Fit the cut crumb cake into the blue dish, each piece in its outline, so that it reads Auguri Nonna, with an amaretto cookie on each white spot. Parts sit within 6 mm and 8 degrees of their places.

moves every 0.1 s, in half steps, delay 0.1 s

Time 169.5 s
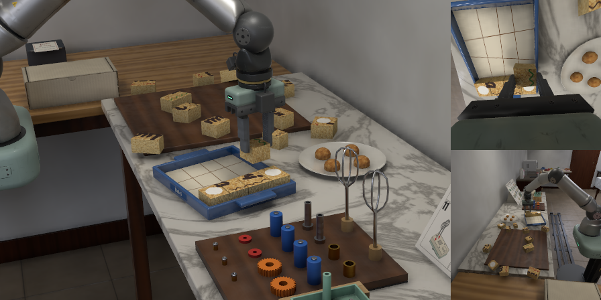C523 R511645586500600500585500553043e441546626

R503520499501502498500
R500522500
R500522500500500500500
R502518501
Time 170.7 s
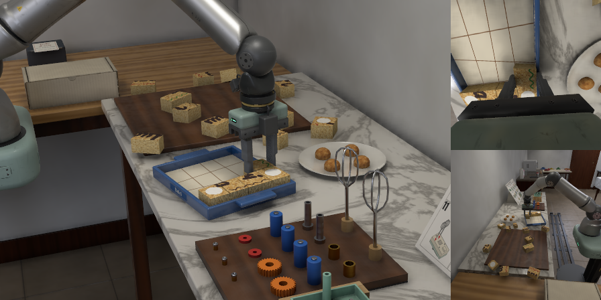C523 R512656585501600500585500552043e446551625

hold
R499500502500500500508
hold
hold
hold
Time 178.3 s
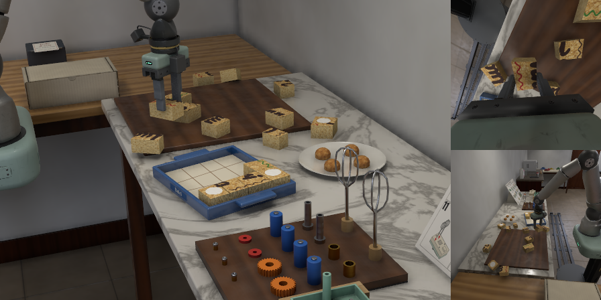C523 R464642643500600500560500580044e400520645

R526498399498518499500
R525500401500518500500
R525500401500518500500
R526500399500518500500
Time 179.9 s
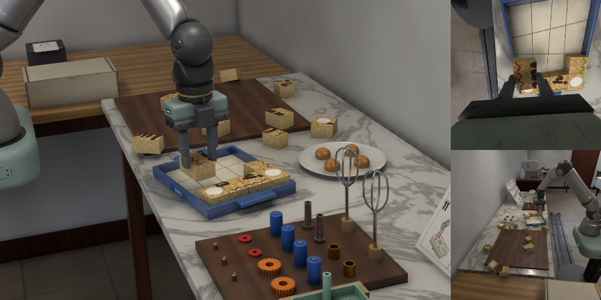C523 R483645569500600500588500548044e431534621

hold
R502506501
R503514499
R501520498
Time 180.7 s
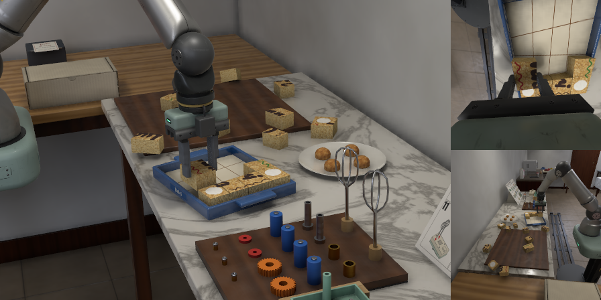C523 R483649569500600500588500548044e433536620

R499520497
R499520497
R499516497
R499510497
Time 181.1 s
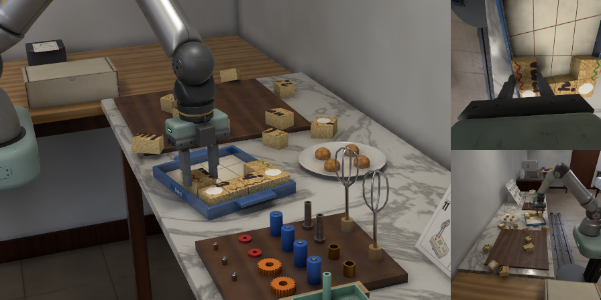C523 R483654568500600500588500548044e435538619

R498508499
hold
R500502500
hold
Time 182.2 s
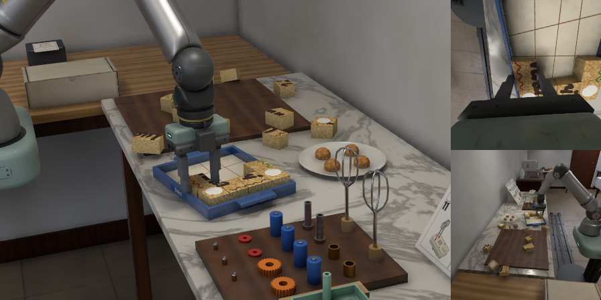C523 R483656568500600500588500548052e436539618

R498452517500496500500
R490454553500480500500
R484472588502464501500
R483484605502456501500
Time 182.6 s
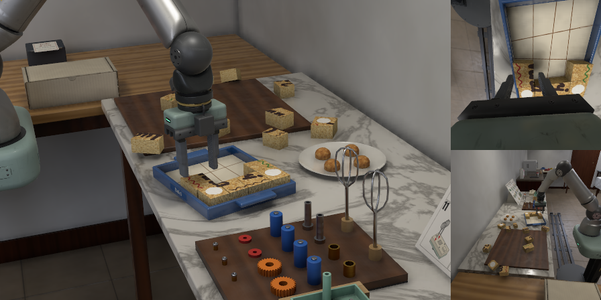C523 R482649573500600500584500554052e430534622

R484492608500450500500e455472543
R483496609500448500500e459476540
R481498609500450500500
R482498607500450500500
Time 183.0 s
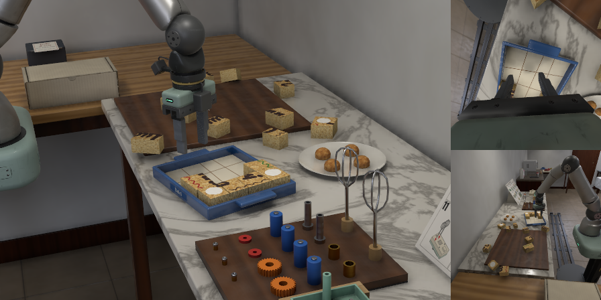C523 R479647594500600500563500578052e420527630

R483498609502448501500
R483496609502448501500
R481498609500450500500
R481498609500450500500
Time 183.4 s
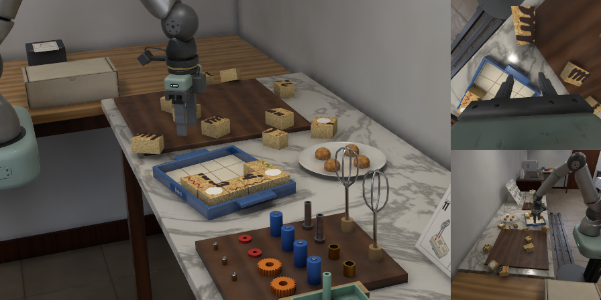C523 R474646621500600500523500597052e412523636

R482498607502448501500
R484498608502448501500
R484498608500450500500
R481498609500450500500
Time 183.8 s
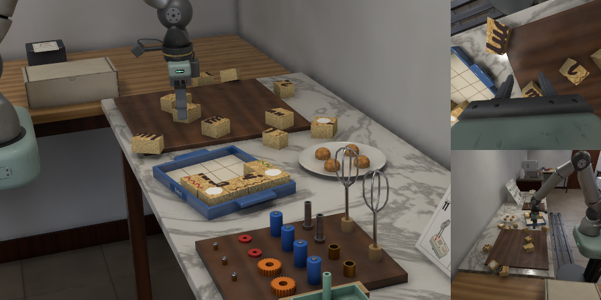C523 R470645645500600501484499599052e407522641

R481496609500448500500e488506534
R484496608502448501500e492510536
R484498608502450501500
R482502607500450500500
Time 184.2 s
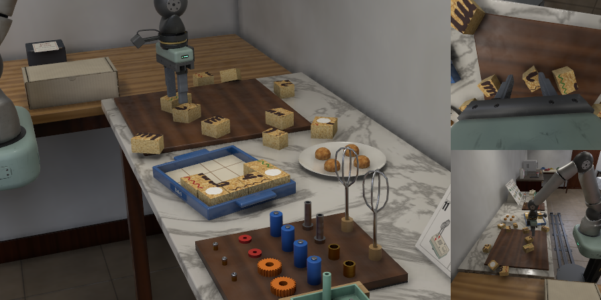C523 R466645670500600500447500585052e405523649

R483504605500454500500
R486508584500470500500
R491512560502488501500
R494508531
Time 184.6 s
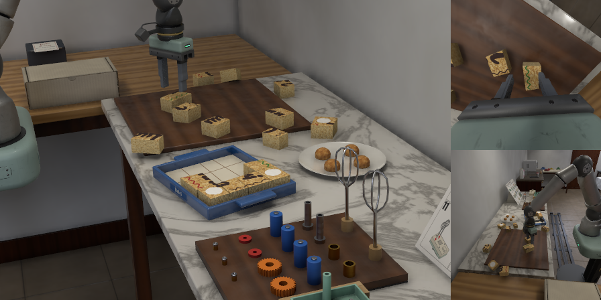C523 R463646692499600500423500564052e405527657

R499502511
R500500500
hold
hold
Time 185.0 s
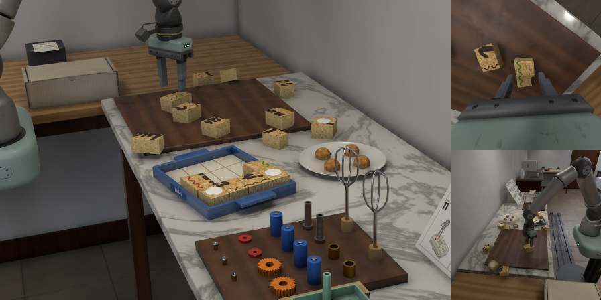C523 R462646696499600500422499563052e406528658

R500500500
R500510500
R499528497499500497500
R500538496
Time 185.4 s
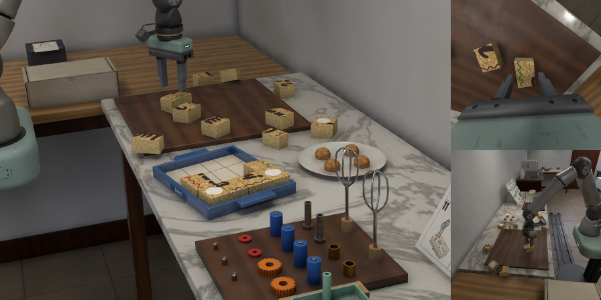C523 R462647696499600501422499563052e406529659

R501532498
R500520500
R500510500
R500502500
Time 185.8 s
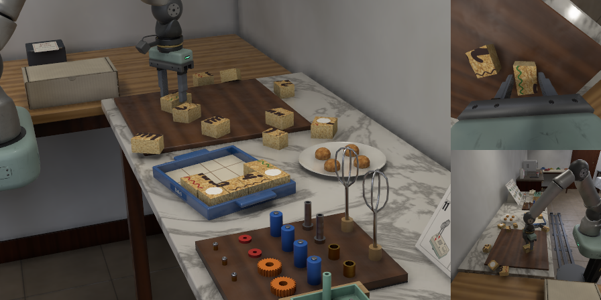C523 R462654695500600500422500563052e408531661

hold
R500498500500500500490
R500500500
hold
hold
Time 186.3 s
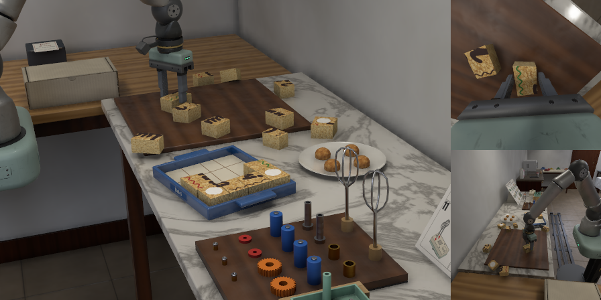C523 R462654695500600500422500563052e408531661

hold
hold
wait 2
R501476498
R505452489500496500500
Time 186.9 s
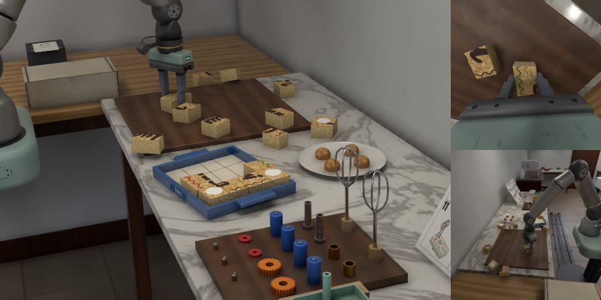C523 R462654695500600500422500563045e408531661

R516446461500486500500
R529454434500476500500
R536468415500468500500
R537484409500464500500
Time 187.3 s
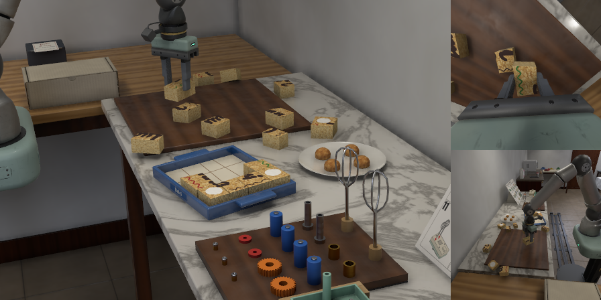C523 R466643685500600500414500552045e406526653

R541496406499464502500
R541498406499464502500
R541498406500464500500e521498461
R541500406501466498500
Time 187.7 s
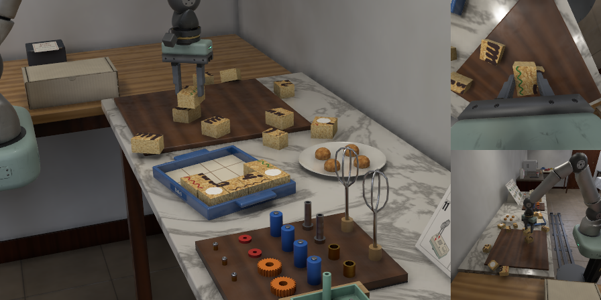C523 R474642666500600500404500530045e411524642

R541500406500466500500
R541500406500464500500
R541500406500464500500
R541500406500464500500
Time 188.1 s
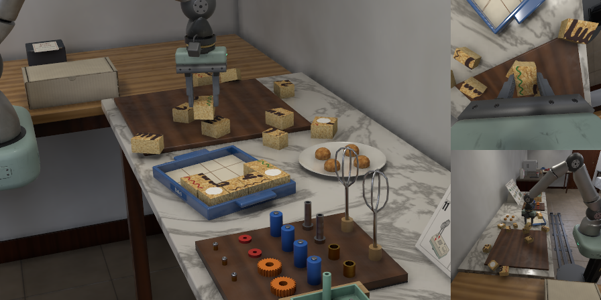C523 R484642643500600500400500499045e416524632

R541500406500464500500
R541500406500464500500
R540500408499464497500
R541502406499464497500
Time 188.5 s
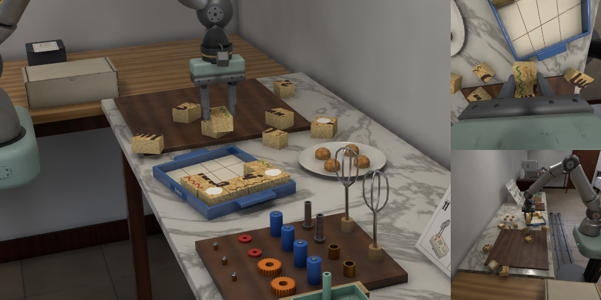C523 R493642622500600500404500472045e422527622

R540502408500466500500e528522456
R538506412500470500500e529524458
R531510431500480500500e525522466
R520514450500492500500e521520475
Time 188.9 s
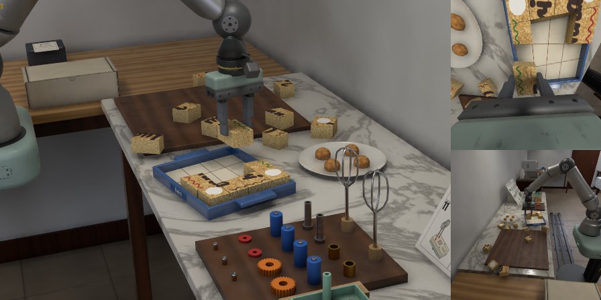C523 R501643604500600500413500451045e428531611

R510510474
R503502493
hold
hold
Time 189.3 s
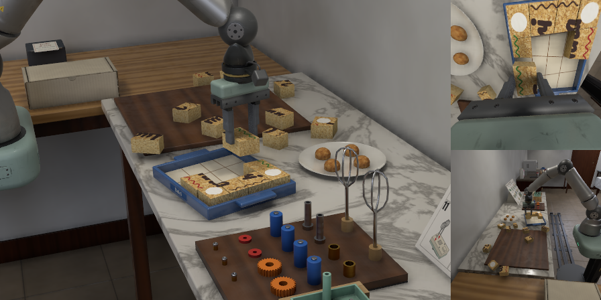C523 R504645598500600500414500448045e431534608

R501506498
R504514497
R503522499
R500522500
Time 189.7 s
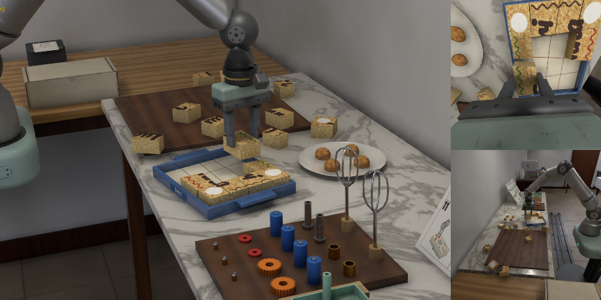C523 R504647597500600500414500448045e432535608

R500520500
R501518498
R501518498
R503520499
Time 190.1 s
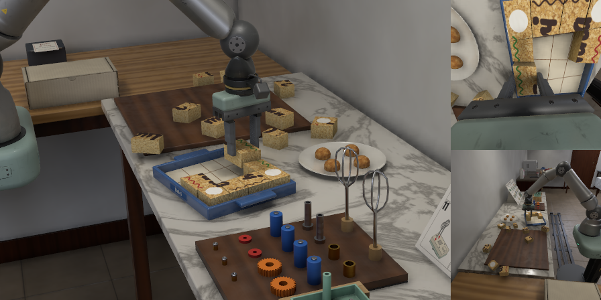C523 R504651597500600500414500448045e434537607

R503520499
R503516499
R503510499
R502508501
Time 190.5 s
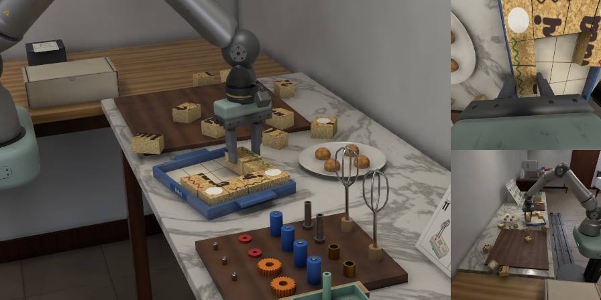C523 R505655597500600500414500448045e436539607

hold
R500502500
hold
R500500500500500500508
hold
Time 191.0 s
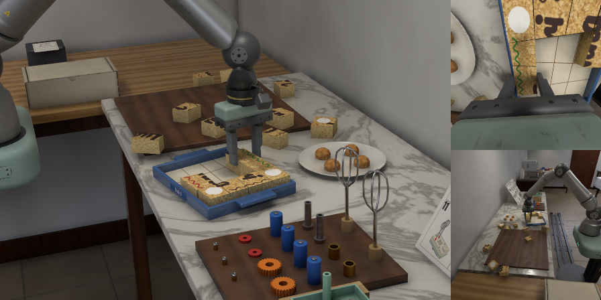C523 R505656597500600500414500448045e436540607

hold
hold
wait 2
R498478508
R497458521
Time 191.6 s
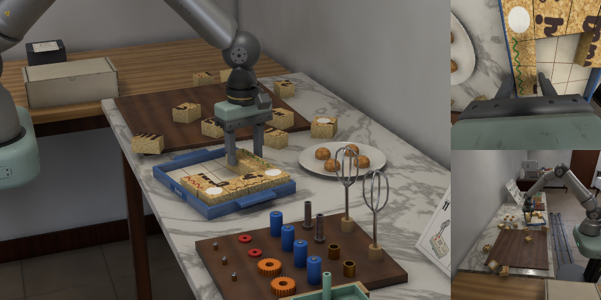C523 R505656597500600500414500448053e436540607

R490458553
R487472583500502500500
R485482600
R484492603500502500500
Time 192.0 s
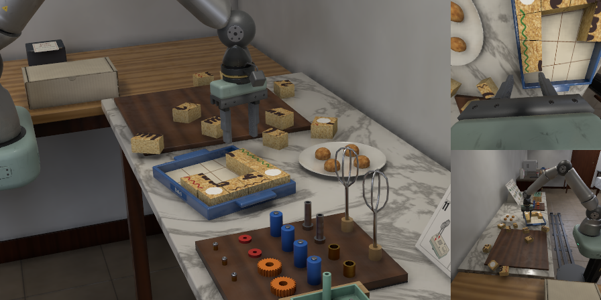C523 R503648611500600500414500449053e432535612

R482498602500504500500
R482500602e489496555
R484500603500502500500
R484500603500504500504
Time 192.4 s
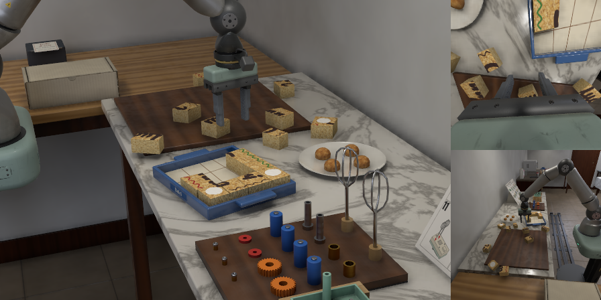C523 R499647634500600500413500451053e429532623

R482500602
R482500602500502500500
R483502605
R484500603502502501500
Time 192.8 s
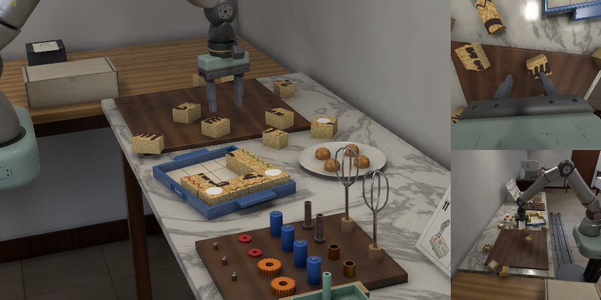C523 R495647657501600500412500453057e427533634

R484500603502504501500
R482500602500504500500
R482500602
R484500603500502500500e493518556
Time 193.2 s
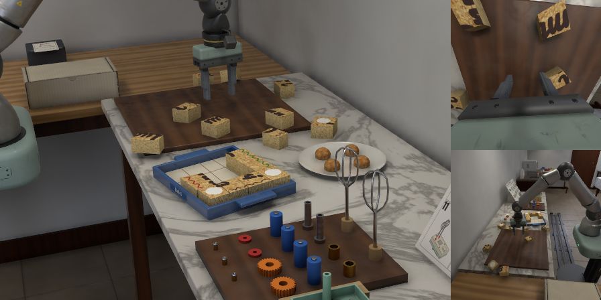C523 R491647680500600500411500455057e426535645

R484500603
R484500603500502500500
R483500600500504500500
R482502602
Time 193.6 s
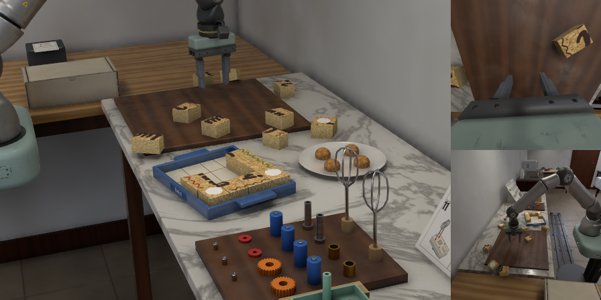C523 R487647702500600500410500456057e425540657

R482500602501502498500
R484500603501504498500
R484500603
R484502603502502501500
